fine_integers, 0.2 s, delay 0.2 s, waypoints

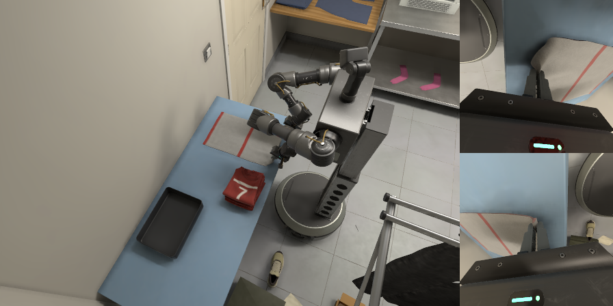R 322 -107 35, 42 15 -89, -90 -1 -43, 5. L 319 106 35, 43 -13 -90, 90 1 43, 4. Base. Camera 97 987 1573, 27 -44 -85, -90 -43 -6
32211,-10662,3465,-19637,18722,-2917,545,31923,10639,3509,19370,19081,3023,408,0,0,0

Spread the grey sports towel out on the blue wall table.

31844,-10764,3331,-19670,18773,-2862,706,31505,10592,3366,19437,19123,2985,0,-20,0,10
